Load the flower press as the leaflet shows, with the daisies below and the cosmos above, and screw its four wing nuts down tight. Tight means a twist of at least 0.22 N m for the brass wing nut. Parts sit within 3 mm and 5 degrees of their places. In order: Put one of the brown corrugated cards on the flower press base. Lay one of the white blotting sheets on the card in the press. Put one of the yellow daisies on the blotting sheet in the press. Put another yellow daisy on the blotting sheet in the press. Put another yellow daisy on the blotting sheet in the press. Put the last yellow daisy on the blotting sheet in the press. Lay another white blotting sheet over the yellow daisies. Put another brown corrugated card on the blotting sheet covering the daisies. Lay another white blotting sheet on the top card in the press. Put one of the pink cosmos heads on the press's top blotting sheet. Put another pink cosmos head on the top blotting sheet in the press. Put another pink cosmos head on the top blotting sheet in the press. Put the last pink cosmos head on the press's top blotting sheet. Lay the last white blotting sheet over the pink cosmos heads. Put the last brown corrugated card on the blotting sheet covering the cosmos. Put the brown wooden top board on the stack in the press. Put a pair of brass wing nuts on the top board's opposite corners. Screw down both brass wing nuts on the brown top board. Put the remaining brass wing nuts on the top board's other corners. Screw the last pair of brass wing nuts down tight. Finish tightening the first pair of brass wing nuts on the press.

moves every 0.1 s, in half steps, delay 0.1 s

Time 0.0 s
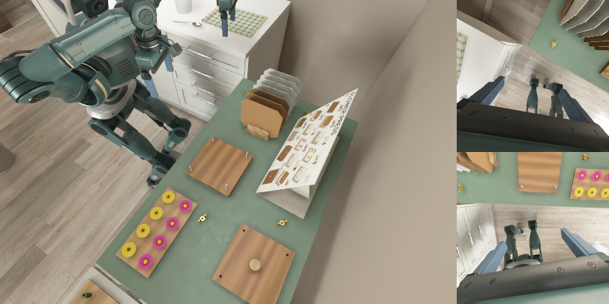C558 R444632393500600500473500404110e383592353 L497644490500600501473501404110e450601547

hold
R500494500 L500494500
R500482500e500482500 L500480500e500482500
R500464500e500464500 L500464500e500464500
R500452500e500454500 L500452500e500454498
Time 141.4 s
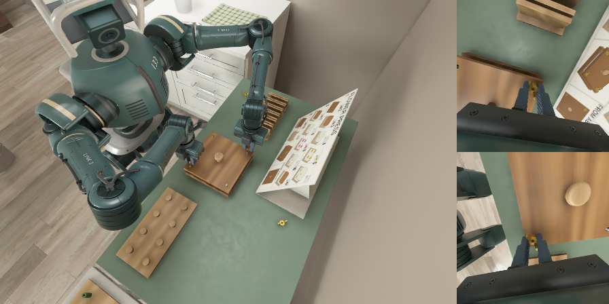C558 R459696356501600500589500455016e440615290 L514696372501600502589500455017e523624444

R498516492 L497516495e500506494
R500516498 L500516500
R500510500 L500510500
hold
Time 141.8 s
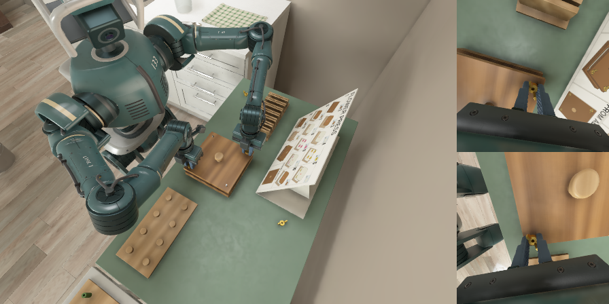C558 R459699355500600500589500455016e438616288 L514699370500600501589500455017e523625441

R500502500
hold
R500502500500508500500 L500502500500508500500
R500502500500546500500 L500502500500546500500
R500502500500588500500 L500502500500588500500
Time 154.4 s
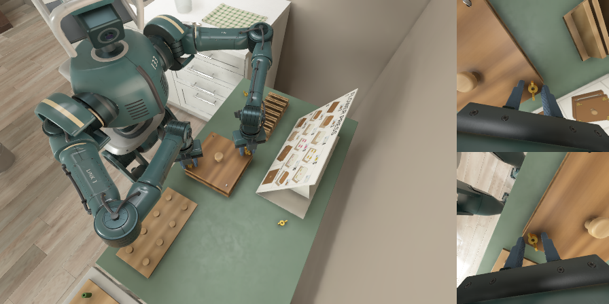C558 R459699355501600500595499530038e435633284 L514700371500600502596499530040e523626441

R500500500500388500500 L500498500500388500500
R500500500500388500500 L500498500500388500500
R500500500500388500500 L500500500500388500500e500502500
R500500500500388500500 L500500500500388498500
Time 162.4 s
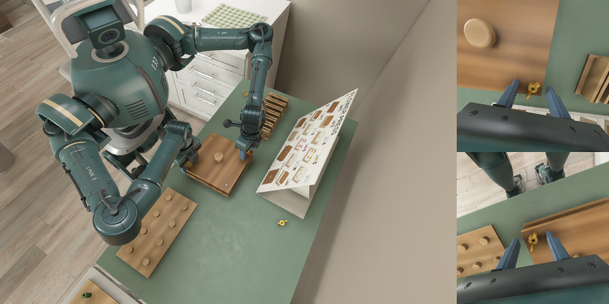C558 R459699355500600500551500586053e436630285 L514699370500600501551499586054e523626442

R500500500500388500500 L498502500502388500500e500496500
R500498500500388500500 L500500500502388500500
R500500500500390500500e502482501 L500498500500390500500
R500500500500390500500 L500500500500388500500
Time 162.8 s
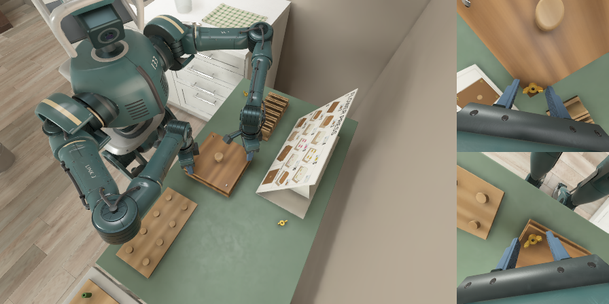C558 R459699355500600500470500595053e436627285 L513699370500600501471499596054e523625441

R500500500500388500500 L500500500500388500500
R498500500500388500500 L500500500500388500500e500496498
R500500500500388500500 L500500500502390500500
R500500500500388500500e500488500 L500500500502390500500
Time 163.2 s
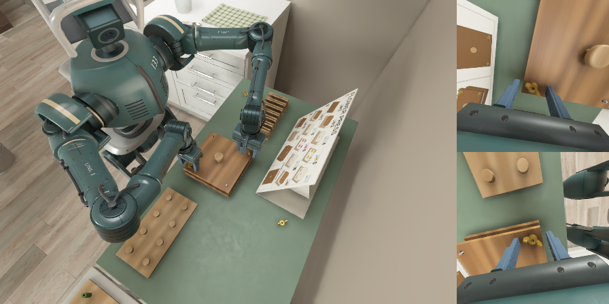C558 R458699355501600500409501542053e437625286 L514699371500600501409500542054e523625442

R500500500500390500500 L500500500500388500500
R500500500500390500500e503486503 L500500500500388498500e499498502
R500500500500388500500 L500500500500388500500
R500500500500388500500 L500500500500388500500
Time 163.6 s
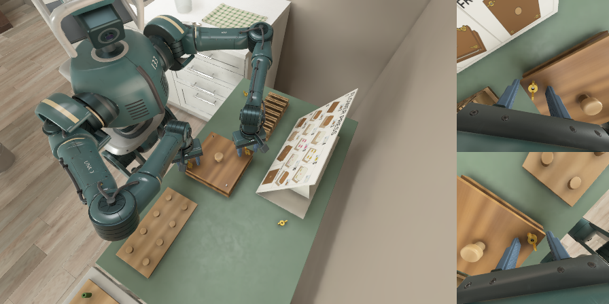C558 R458699355501600500408501461053e437622286 L513699371501600501408501462054e523625441

R500500500500388500500 L500500500500388500500e500496498
R500500500500388500500 L500500500500390500500
R500500500500388500500e504484507 L500500500500390500500
R500500500498390500500 L500500500500388500500
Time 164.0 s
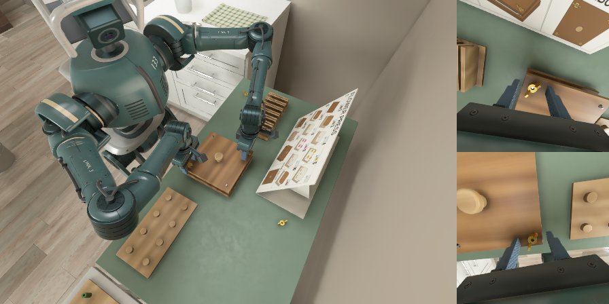C558 R458699355501600500468501405053e437620286 L513699370500600501466501406054e523625441

R500498500498390500500 L500500500500388500500
R500500500500388500500 L500500500500388500500e500496498
R502500500500388500500 L500500500500388500500
R500500500500388500500 L500498500500388500500
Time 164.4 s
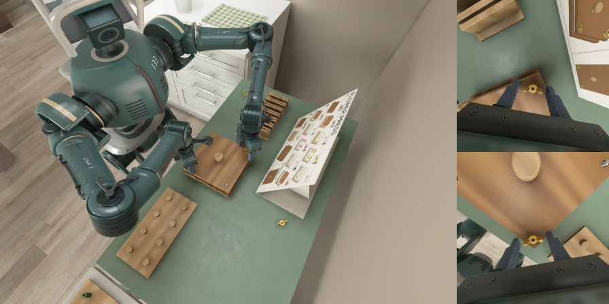C558 R459699355501600500549500413053e438618287 L514699370500600501548501412054e523625441

R500500500500396500500e501488504 L500500500500396500500
R500500498500436500500 L500500500500436500500
R500500500500478500500 L500500500500478500500
R500500500500496500500
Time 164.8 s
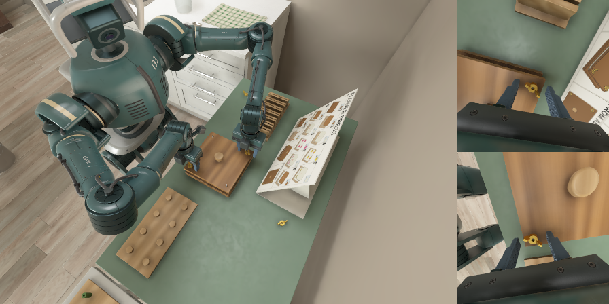C558 R458699355500600500589500455053e438616288 L514699370500600501589501454054e523626441

R500500500500500500460 L500500500500500500460
R500500500500500500460 L500500500500500500460
R500500500500500500462 L500500500500500500460
L500500500500500500466
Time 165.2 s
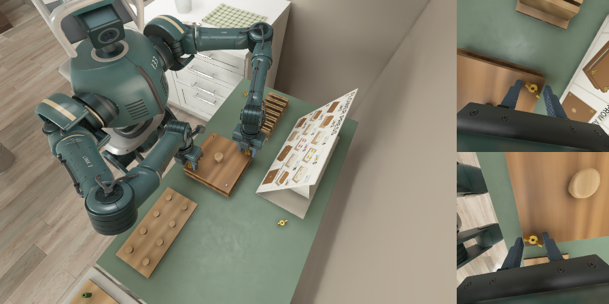C558 R458699355500600500590500456035e438616288 L514699370500600501589501455041e523626442

hold
hold
hold
hold
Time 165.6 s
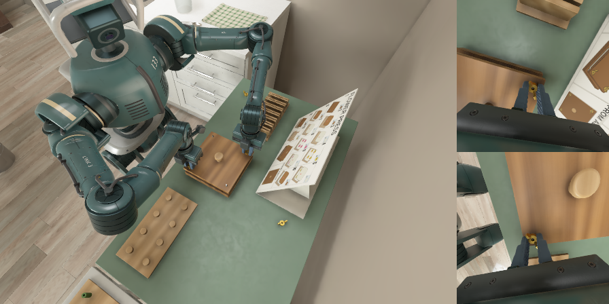C558 R458699355500600500590500456016e438616288 L514699370500600501589501455017e523626442

R500498500500508500494 L500500500500508500500
R500500500500546500500 L500500500500542500493
R500500500500586500500 L500500500500580500504e500496500
R502500500500606500500 L500500500500596500500
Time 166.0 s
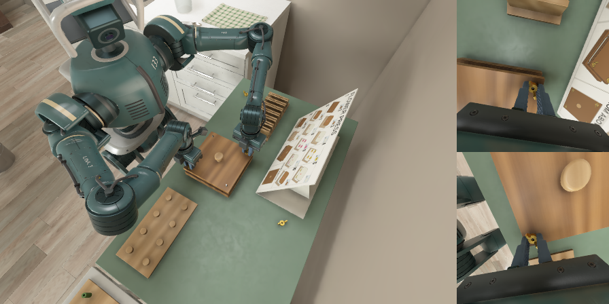C558 R458699355500600500577500436016e438617288 L514699370500600501578501437017e523626442

R502500500500608500500 L500500500500600500500
R502500500500608500500 L500500500500600500500e500498500
R502500500500610500500 L500500500500600500500
R502500500500610500500 L500500500500600500500
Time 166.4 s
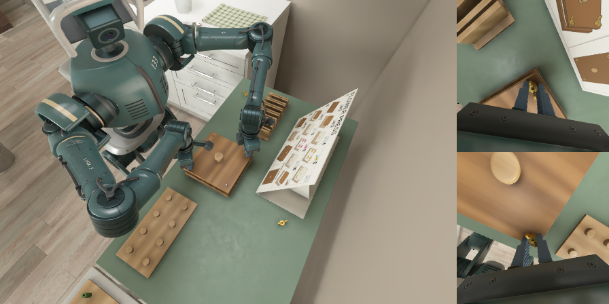C558 R458699355500600500507500400016e438619287 L514699370500600501514501401017e523625441

R501500498500610500500e498504499 L500500500500600500500e500498500
R501500498500610498500 L500500500500602500500
R501500498498610499500 L500500500500602500500
R501500498498608500500 L500500500500600500500e500498500
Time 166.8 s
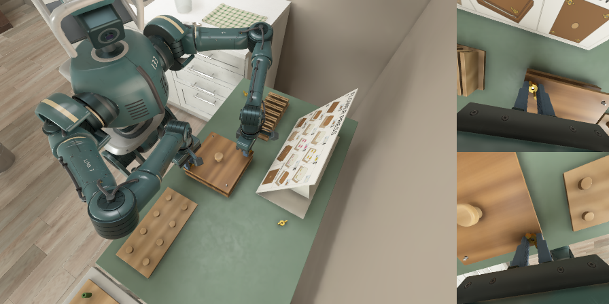C558 R458699355501600500432501427016e437620287 L514699370501600501442501418017e523625441

R501500498500608500500 L500500500500600500500
R501500498500610500500 L500500500500600502500
R500500498500610500500 L500500502500600500500e500500498
R500500498500608500500 L500502502500600500500
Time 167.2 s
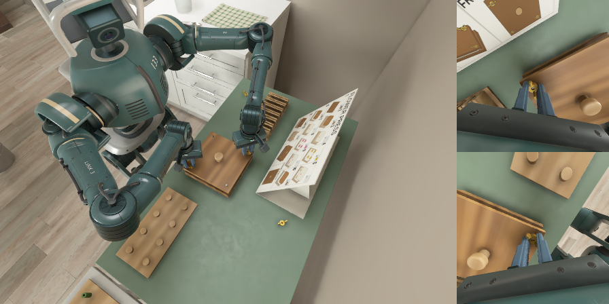C558 R459699355500600500400500499016e437623286 L514699370500600501402500479017e523626441

R500500498500608500500e497504497 L500500502500600500500
R500500498498610500500 L500500502502600500500
R498500499499610502500 L500502502502602500500e500494498
R498500499500608502500 L500502500500600500500
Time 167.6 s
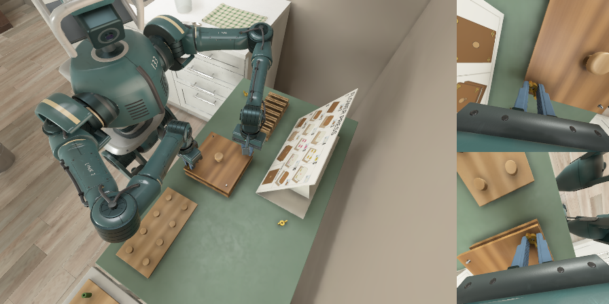C558 R459699355501600500431500572016e437625286 L513699370500600501414500552017e523626442

R498500499500602500500 L500502500500594500500
R498500499500564500500 L500502502500560500500
hold
R498500499500504502500
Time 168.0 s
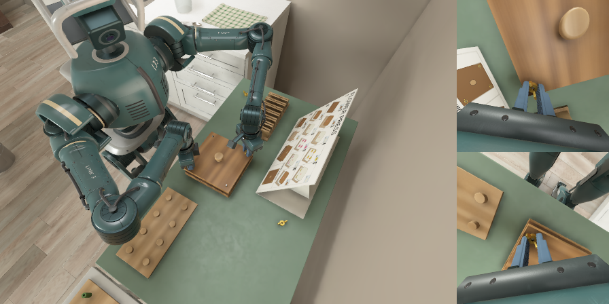C558 R459699355501600500482500598016e436628285 L513699370500600501454499589017e523626441

hold
hold
R498500499498498500510 L500500500500500500510
R498500499498498500507 L500500500500500500507
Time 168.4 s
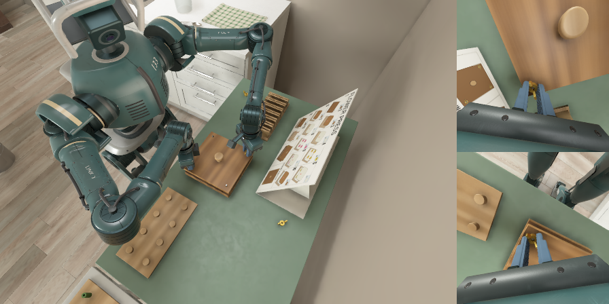C558 R459699355501600501483500599016e436628285 L513699370500600501454499589017e523626442

hold
L500500500
L500500500500492500530
R500502502 L500500500500454500500e500492500
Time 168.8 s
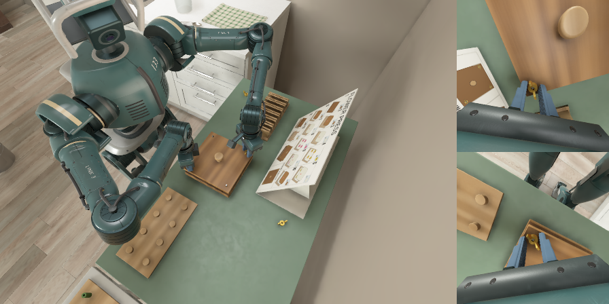C558 R459699355500600500483500598026e436628285 L513699370500600501453499588024e523626442

R500506502 L500500500500414500500
R500508500 L500500500502394500500
R500508500 L500502500502390500500
R500508500 L500500500500390500500e500498500
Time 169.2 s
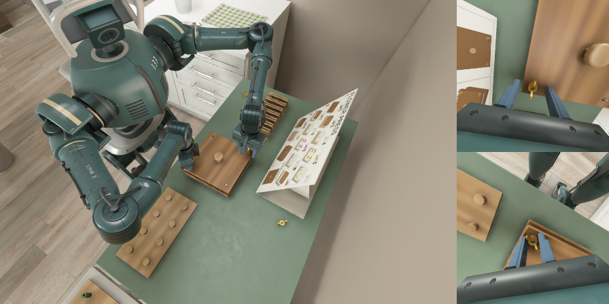C558 R459700355500600500482500598023e436628285 L513699371500600501410500544054e523625441

R500510500 L500500500500392500500
L502500500500390500500
L500500500500390500500e500498498
L502498500500390500500
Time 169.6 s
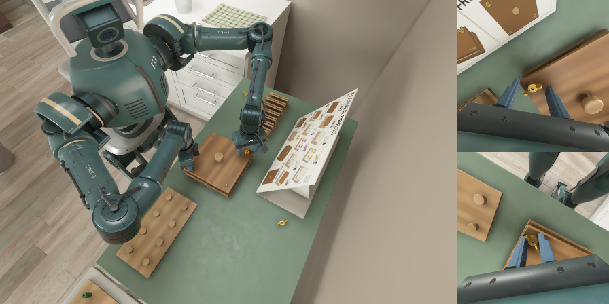C558 R459700355500600500482500598023e436628285 L513700371500600501407501464054e523626441

L500498498500392500500
L500502500500390500500
L500500500500390500500e500496498
L502500500500390500500
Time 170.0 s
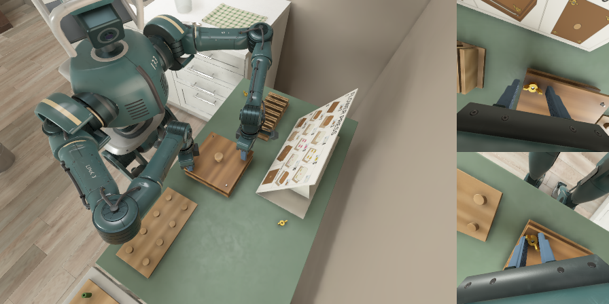C558 R459700355500600500482500598023e436628285 L513699371500600501463501407054e523626442

L502500500500392500500
L500500500500390500500
L500500500500398500500e500498500
L500500500500436500500
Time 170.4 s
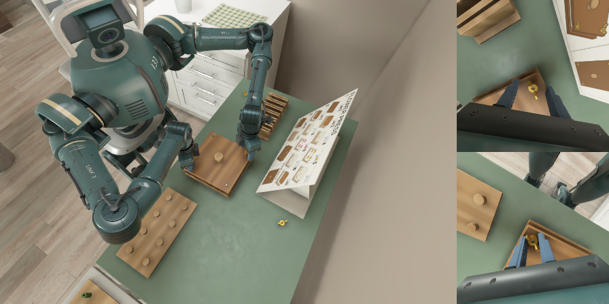C558 R459700355500600500482500598023e436628285 L513699370500600501542501409054e523626442

hold
hold
R500510500500500500477 L502500500500500500460
L502500500500500500460
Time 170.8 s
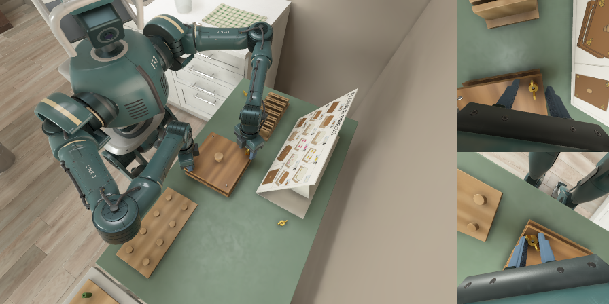C558 R459700355500600500482500598023e436628285 L513699371501600501558501419054e523625441

L502500500500500500460
L500500500500500500460
L500500500500500500465
hold
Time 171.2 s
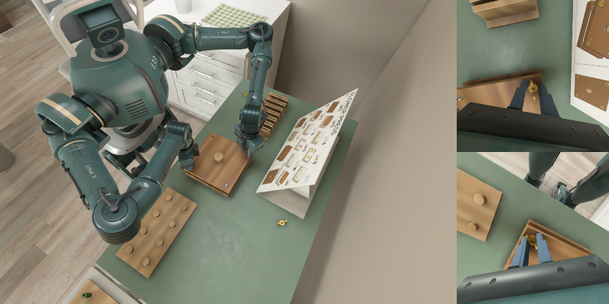C558 R459700355501600500482500598016e436628285 L513699371501600501558501419022e523625441

hold
hold
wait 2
L500500500500544500500
L500500500500590500500e500498498
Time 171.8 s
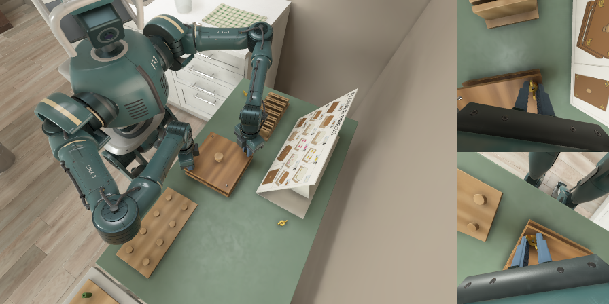C558 R459700355501600500482500598016e436628285 L513699370501600501555500417016e523625441

L500500500500606502500
L500500500500606500500
L500500500500608500500e500498500
L500500500500610500500
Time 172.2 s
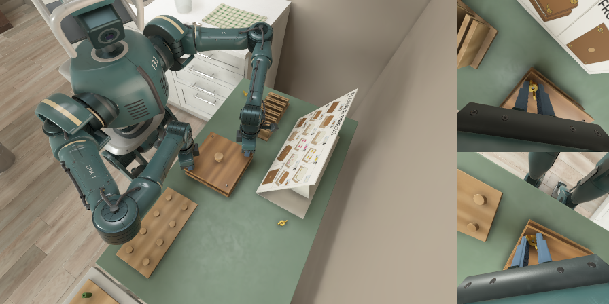C558 R459700355500600500483500598016e436628285 L513699370501600501481501402016e523626442

L500500500502608500500
L500500500500608500500e500500500
L500500500500608500500
L500500500500608500500e500496498
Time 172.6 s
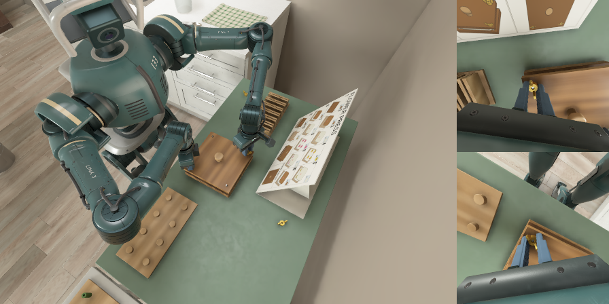C558 R459700355500600500482500598016e436628285 L513699371501600501416501446016e523626442

L500500500500610500500
L500500500500602502500
L500500500500564502500
L500500500500524500500
